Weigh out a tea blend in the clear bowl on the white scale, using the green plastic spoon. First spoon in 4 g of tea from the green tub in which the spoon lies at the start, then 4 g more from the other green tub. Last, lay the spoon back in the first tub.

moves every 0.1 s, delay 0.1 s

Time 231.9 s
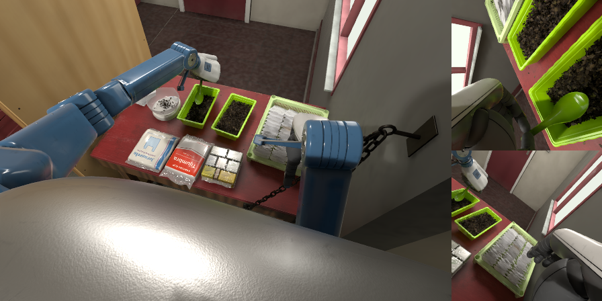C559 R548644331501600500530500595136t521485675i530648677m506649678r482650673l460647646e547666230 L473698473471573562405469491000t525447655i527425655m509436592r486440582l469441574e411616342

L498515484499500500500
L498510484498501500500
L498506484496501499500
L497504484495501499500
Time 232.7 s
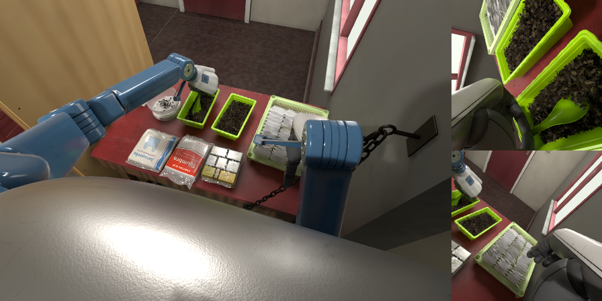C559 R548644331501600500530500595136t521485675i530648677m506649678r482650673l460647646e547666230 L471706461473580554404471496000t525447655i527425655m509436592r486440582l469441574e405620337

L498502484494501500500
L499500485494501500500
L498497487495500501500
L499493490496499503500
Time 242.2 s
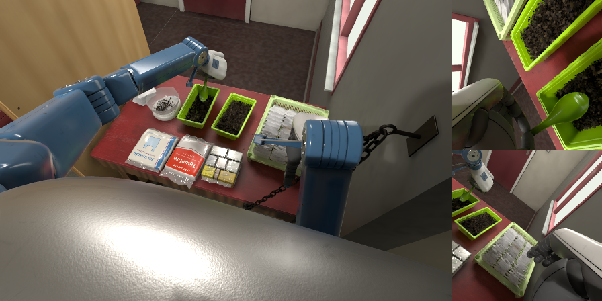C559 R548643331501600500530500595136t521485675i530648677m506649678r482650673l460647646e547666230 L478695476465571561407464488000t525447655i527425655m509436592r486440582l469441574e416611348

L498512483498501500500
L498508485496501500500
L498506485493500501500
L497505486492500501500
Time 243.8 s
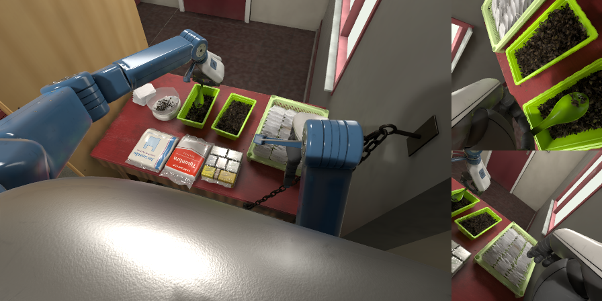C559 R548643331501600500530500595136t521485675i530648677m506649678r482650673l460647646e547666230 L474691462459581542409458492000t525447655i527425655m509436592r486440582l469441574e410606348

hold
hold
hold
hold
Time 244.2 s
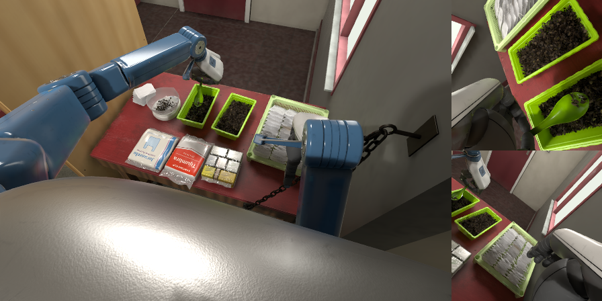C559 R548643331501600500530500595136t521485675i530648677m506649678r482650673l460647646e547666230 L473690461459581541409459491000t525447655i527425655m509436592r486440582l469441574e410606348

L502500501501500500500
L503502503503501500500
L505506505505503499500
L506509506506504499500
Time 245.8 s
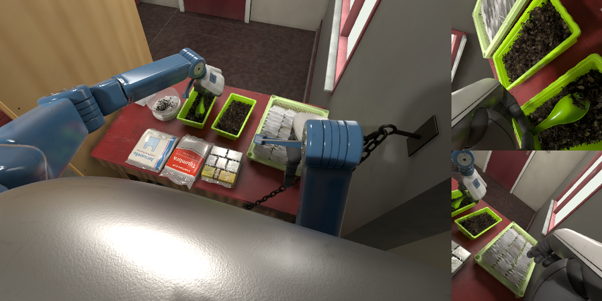C559 R548644331501600500530500595136t521485675i530648677m506649678r482650673l460647646e547666230 L475704456464580548408461496000t525447655i527425655m509436592r486440582l469441574e407612344

L498482496497498502500
L498477498498497502500
L496475500498495502500
L496476500498495501500
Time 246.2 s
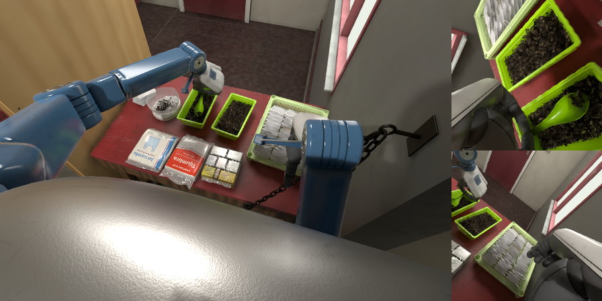C559 R548644331501600500530500595136t521485675i530648677m506649678r482650673l460647646e547666230 L474698455461581545409459495000t525447655i527425655m509436592r486440582l469441574e406610345

L496481500499496501500
L497486499499497501500
hold
hold
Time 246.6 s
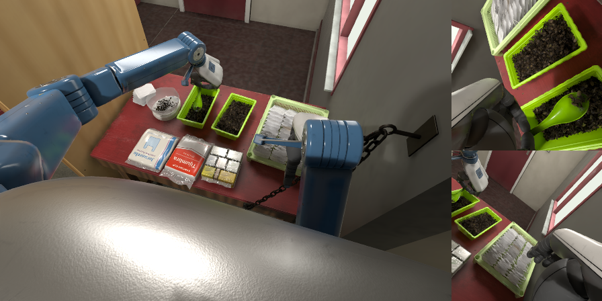C559 R548644331501600500530500595136t521485675i530648677m506649678r482650673l460647646e547666230 L472691455458581541410458491000t525447655i527425655m509436592r486440582l469441574e404607346

hold
hold
hold
hold
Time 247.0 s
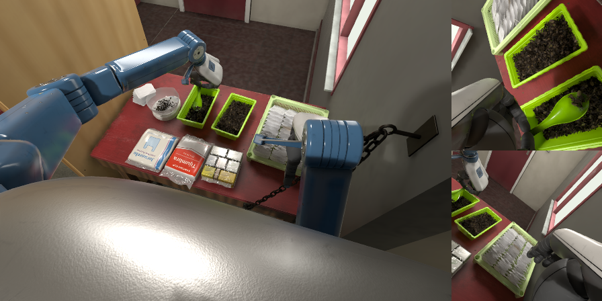C559 R548644331501600500530500595136t521485675i530648677m506649678r482650673l460647646e547666230 L472690455458581541410458490000t525447655i527425655m509436592r486440582l469441574e404607346

L495496501500498500500
L488494503499496500500
L476491507498492500500
L466489509497488499500
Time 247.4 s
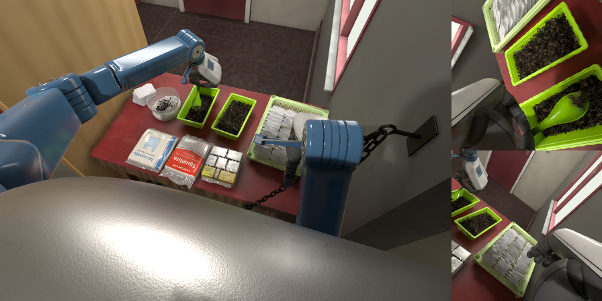C559 R548644331501600500530500595136t521485675i530648677m506649678r482650673l460647646e547666230 L470689456456581539410458488000t525447655i527425655m509436592r486440582l469441574e404606346

L456487511497484500500e493489502
L449488511499483500500e490489502
L446490511501482501500e487491499
L445493508503481502500
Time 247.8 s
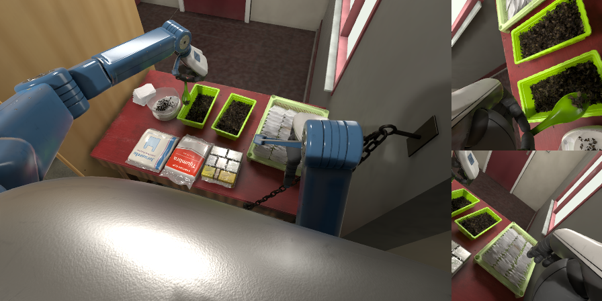C559 R548644331501600500530500595136t521485675i530648677m506649678r482650673l460647646e547666230 L453686460451583527414458472000t525447655i527425655m509436592r486440582l469441574e399603346

L445495507505481502500
L447494506506482502500
L452494504507484504500
L461492501508486505500
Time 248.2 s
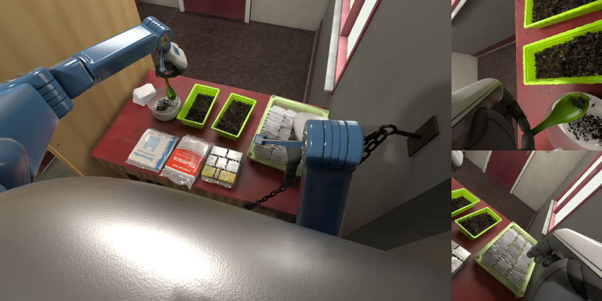C559 R548644331501600500530500595136t521485675i530648677m506649678r482650673l460647646e548666230 L427684463443581516427459446000t525447655i527425655m509436592r486440582l469441574e390600342

L474492497510489507500
L485490494512492509500
L497489491514495511500
L504489489516496512500e494504494
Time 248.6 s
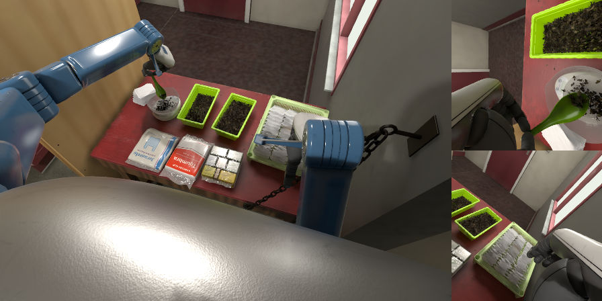C559 R549644331501600500530500595136t521485675i530648677m506649678r482650673l460647646e548666230 L417681463435574516439461431000t525447655i527425655m509436592r486440582l469441574e385601339

L508490487516497513500e498507495
L510490488516498514500
L510492487516498514500
L510493486516497514500
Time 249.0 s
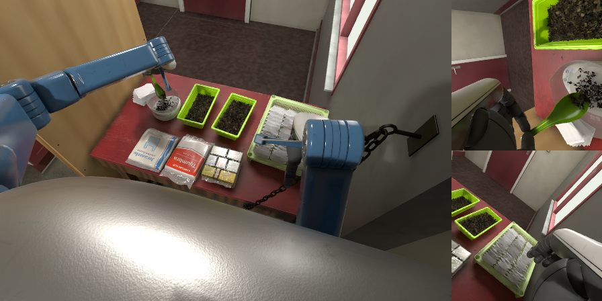C559 R549643331501600500530500595136t521485675i530648677m506649678r482650673l460647646e548666230 L417676459423558527449468420000t525447655i527425655m509436592r486440582l469441574e381603336

L511494486516497513500
L512495486516497513500
L512496486515497514500
L511498485515496514500
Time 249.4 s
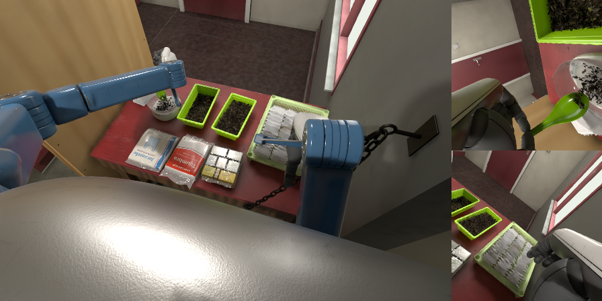C559 R549643331501600500530500595136t521485675i530648677m506649678r482650673l460647646e548666230 L420672455413535534458481411000t525447655i527425655m509436592r486440582l469441574e385610334

L511499487514497513500
L509500489512497511500e521513503
L507500491509498509500
L505499493506499506500
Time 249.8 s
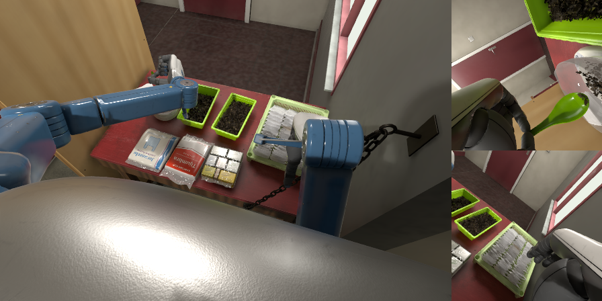C559 R548644331501600500530500595136t521485675i530648677m506649678r482650673l460647646e547666230 L423671450407515535464492407000t525447655i527425655m509436592r486440582l469441574e391615334

hold
hold
hold
hold
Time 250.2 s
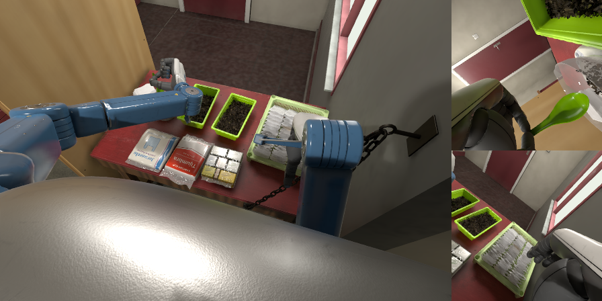C559 R548644331501600500530500595136t521485675i530648677m506649678r482650673l460647646e547666230 L424671449407510535464494407000t525447655i527425655m509436592r486440582l469441574e392616334

L500498501499500499500
L498497503497501498500
L494495507494502495500
L490494510490503492500
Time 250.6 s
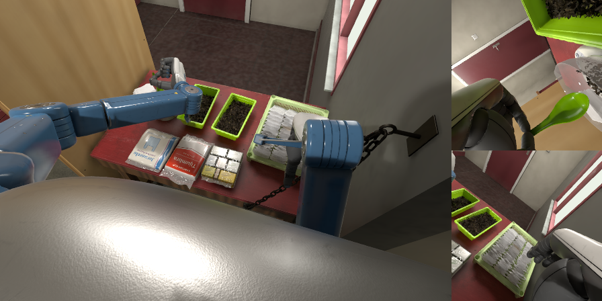C559 R548644331501600500530500595136t521485675i530648677m506649678r482650673l460647646e547666230 L424671450407512535464492407000t525447655i527425655m509436592r486440582l469441574e391615334

L488492514488504488500
L488492515486504487500
L488493516485505486500
L491495515485506486500
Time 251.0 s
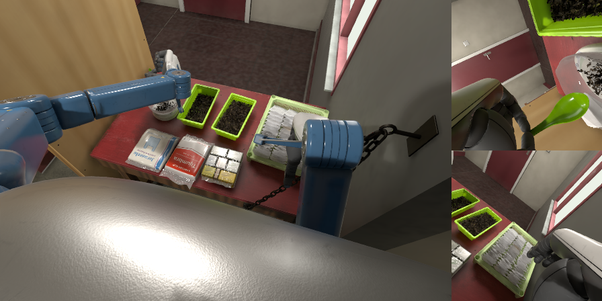C559 R548644331501600500530500595136t521485675i530648677m506649678r482650673l460647646e547666230 L419670455411529536458483411000t525447655i527425655m509436592r486440582l469441574e385609334

L495497512487507486500
L502498509488509486500
L509498505488511487500
L516499502489513488500
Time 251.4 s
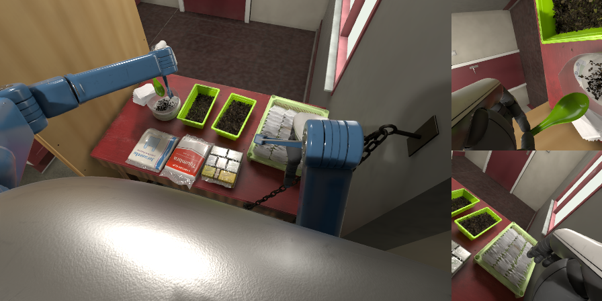C559 R549644331501600500530500595136t521485675i530648677m506649678r482650673l460647646e548666230 L418671461422551536446475420000t525447655i527425655m509436592r486440582l469441574e379602334

L520500500490514488500
L521502498489514488500
L523503498489515489500
L524504498489515489500
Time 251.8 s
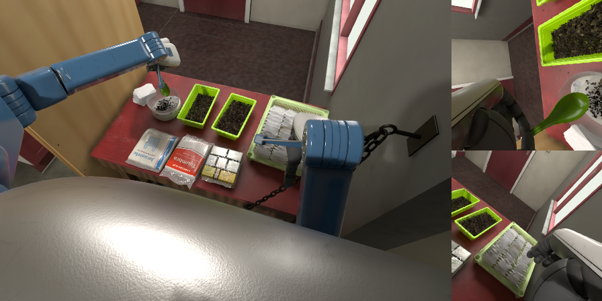C559 R549644331501600500530500595136t521485675i530648677m506649678r482650673l460647646e548666230 L426673462438568540429473435000t525447655i527425655m509436592r486440582l469441574e376598335

L524504498490514488500
L524503497490514488500
L523503497490513490500
L521502497491511491500
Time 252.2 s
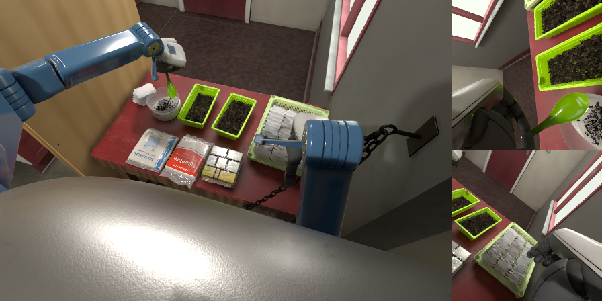C559 R549644331501600500530500595136t521485675i530648677m506649678r482650673l460647646e548666230 L437676462457581540414476455000t525447655i527425655m509436592r486440582l469441574e376595337

L516502497494508493500
L510500498496505495500
L505499498
hold
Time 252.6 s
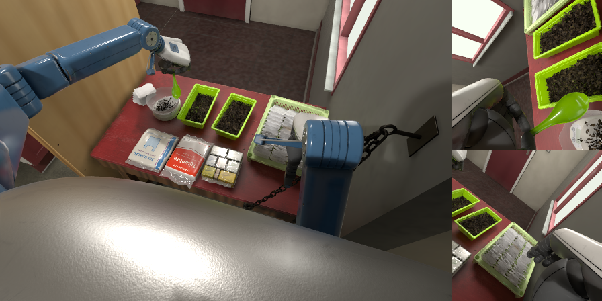C559 R549644331501600500530500595136t521485675i530648677m506649678r482650673l460647646e548666230 L444677461470588536407481469000t525447655i527425655m509436592r486440582l469441574e380595339

hold
hold
L506500501501501501500
L513501504501503502500
L525503508502506504500
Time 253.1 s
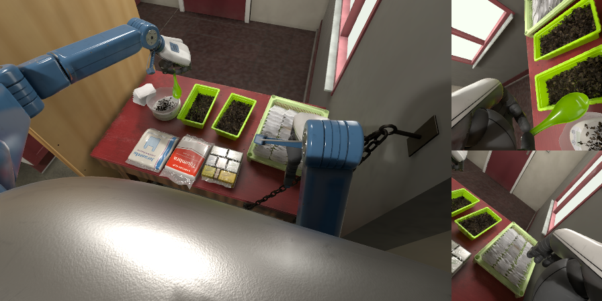C559 R549644331501600500530500595136t521485675i530648677m506649678r482650673l460647646e548666230 L446678462470588537407481470000t525447655i527425655m509436592r486440582l469441574e382596340

L535504512503508506500e534503519
L545507515505511507500
L550509517506512508500
L548515513508512508500
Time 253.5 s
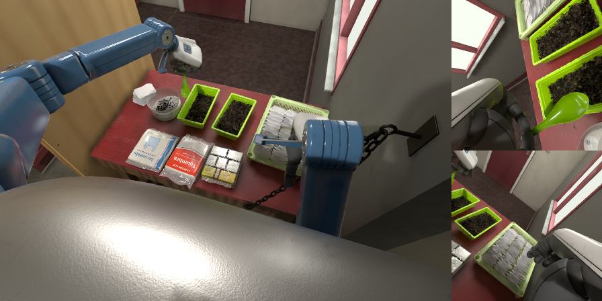C559 R549644331501600500530500595136t521485675i530648677m506649678r482650673l460647646e548666230 L460680468469584544405475481000t525447655i527425655m509436592r486440582l469441574e396598348

L544519509509511508500
L532524502510508506500
L523526497510506504500
L510526492508504502500
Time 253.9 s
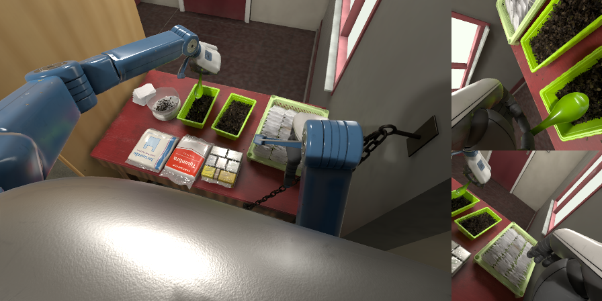C559 R548644331501600500530500595136t521485675i530648677m506649678r482650673l460647646e547666230 L475688472467575557406467489000t525447655i527425655m509436592r486440582l469441574e407603349

L505523489505502500500
L500521486
L499518484
L498514484499501499500
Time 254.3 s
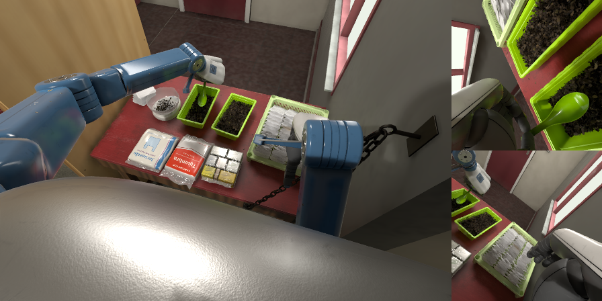C559 R548644331501600500530500595136t521485675i530648677m506649678r482650673l460647646e547666230 L477698469468572562406467490000t525447655i527425655m509436592r486440582l469441574e407608346

L498510484497501499500
L498507484495501500500
L498505484494501500500
L497504485494500500500e500496502
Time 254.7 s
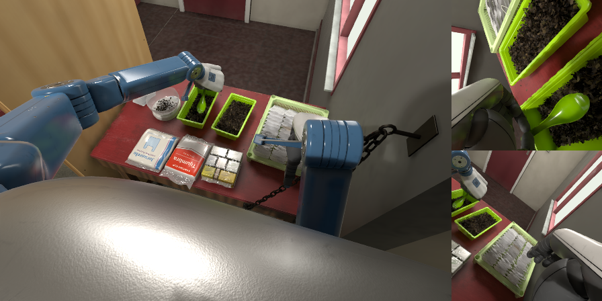C559 R548644331501600500530500595136t521485675i530648677m506649678r482650673l460647646e547666230 L476703463469574559406467492000t525447655i527425655m509436592r486440582l469441574e404609345

L497503485493500500500
L498502484493500500500
L498502484493500500500
L498501486494500501500
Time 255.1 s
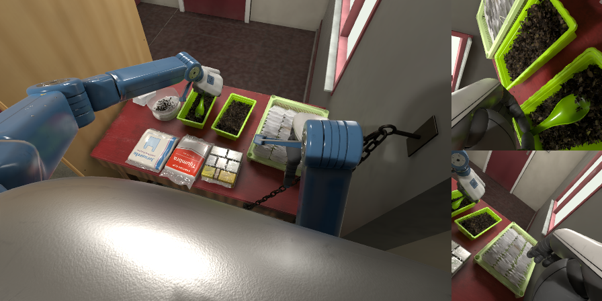C559 R548644331501600500530500595136t521485675i530648677m506649678r482650673l460647646e547666230 L475705458469579553406466495000t524447655i527425655m509436592r486440582l469441574e403608345

L499497489494500502500
L501491492496499503500
L501485495497498504500
L500479497498497504500
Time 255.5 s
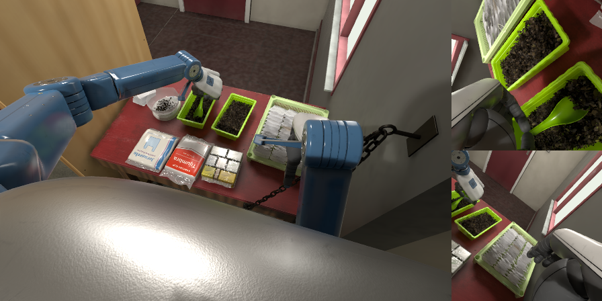C559 R548644331501600500530500595136t521485675i530648677m506649678r482650673l460647646e547666230 L474705453468582548407464498000t524447655i527425655m509436592r486440582l469441574e402607345

L498474499498496504500
L496474499499495504500
L495476500499495503500
L496481500499496501500
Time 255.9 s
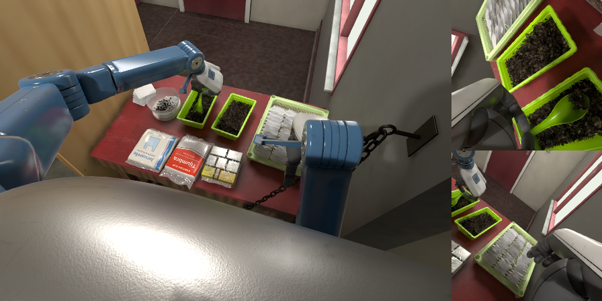C559 R548644331501600500530500595136t521485675i530648677m506649678r482650673l460647646e547666230 L472695453460581544409459493000t525447655i527425655m509436592r486440582l469441574e400602347

L497486500499497500500
L498493498
L500496499
hold
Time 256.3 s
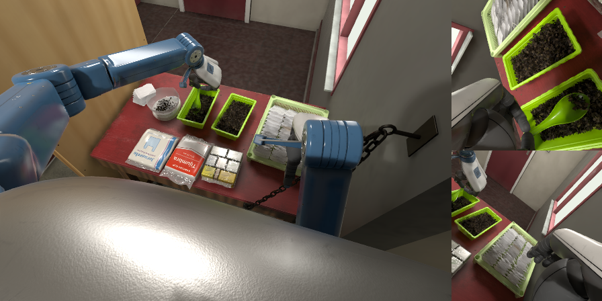C559 R548644331501600500530500595136t521485675i530648677m506649678r482650673l460647646e547666230 L471691453459581541409459491000t525447655i527425655m509436592r486440582l469441574e400600348

L501498499500500501500
hold
hold
hold
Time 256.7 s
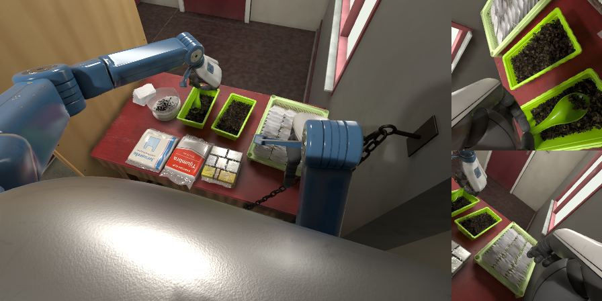C559 R548644331501600500530500595136t521485675i530648677m506649678r482650673l460647646e547666230 L471691453458581541410458491000t525447655i527425655m509436592r486440582l469441574e400600348

hold
hold
L496497501500498500500
L491495503499495500500
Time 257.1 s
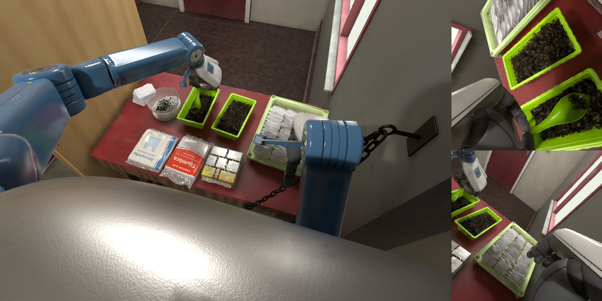C559 R548644331501600500530500595136t521485675i530648677m506649678r482650673l460647646e547666230 L471691453458581541410458491000t525447655i527425655m509436592r486440582l469441574e400600348

L481491507499491500500
L473489511499488500500
L462488515500485500500e496491503
L456489516500483500500
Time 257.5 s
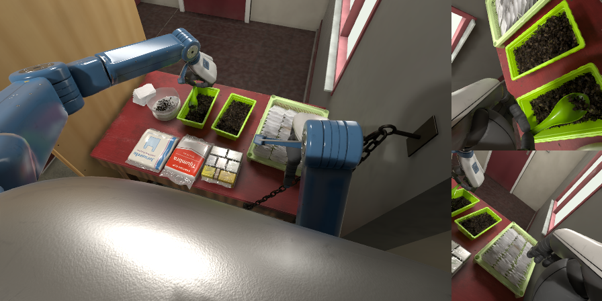C559 R548644331501600500530500595136t521485675i530648677m506649678r482650673l460647646e547666230 L464688455454581535411458481000t525447655i527425655m509436592r486440582l469441574e399599348

L452490516501483501500
L451492516503483502500
L449494516504483502500
L449495515505484502500
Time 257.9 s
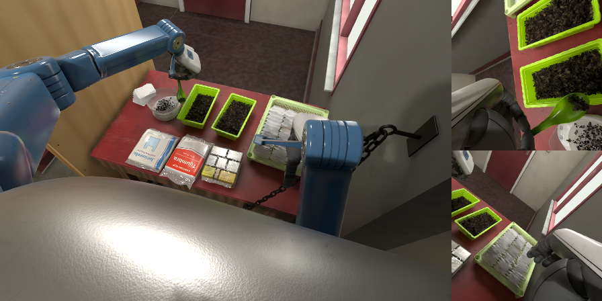C559 R548644331501600500530500595136t521485675i530648677m506649678r482650673l460647646e547666230 L442685463445581523420458457000t525447655i527425655m509436592r486440582l469441574e394596347

L450495514505484502500
L452495513506484503500e498496501
L459494509507486504500
L469493505509489506500
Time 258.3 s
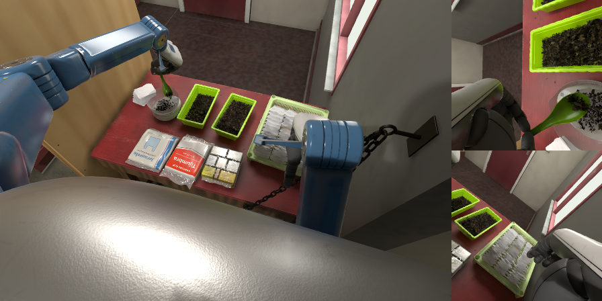C559 R548644331501600500530500595136t521485675i530648677m506649678r482650673l460647646e548666230 L421683468439578514433460438000t525447655i527425655m509436592r486440582l469441574e391594346

L483491499511492508500
L493490494513494510500
L501489490515496511500
L506490489516498512500
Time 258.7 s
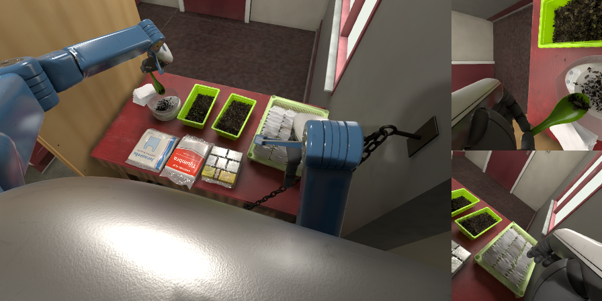C559 R549644331501600500530500595136t521485675i530648677m506649678r482650673l460647646e548666230 L414680468430569518445464424000t525447655i527425655m509436592r486440582l469441574e386595343

L508490488516498513500
L510492487515497513500
L511493487515497513500
L511494487515497514500e512513501
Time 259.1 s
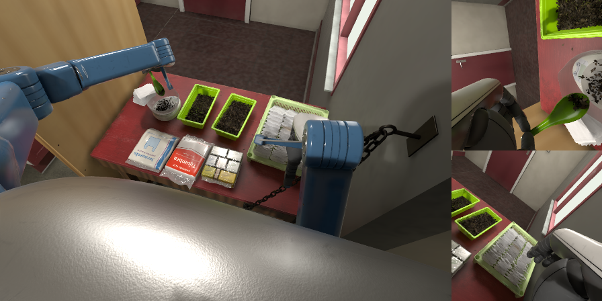C559 R549644331501600500530500595136t521485675i530648677m506649678r482650673l460647646e548666230 L415676465421554527453472416000t525447655i527425655m509436592r486440582l469441574e384597341

L510495486515497514500e514514501
L511495486516497513500e517515502
L511497486515497513500
L512499486515497513500
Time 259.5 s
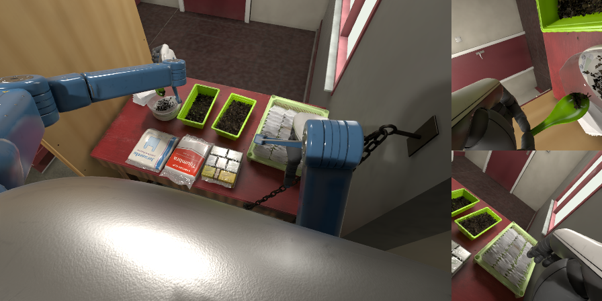C559 R548644331501600500530500595136t521485675i530648677m506649678r482650673l460647646e547666230 L417672461412534532461484410000t525447655i527425655m509436592r486440582l469441574e387602340

L510499487514497513500
L510500489512498511500
L507500492508499508500
L506500493505499506500
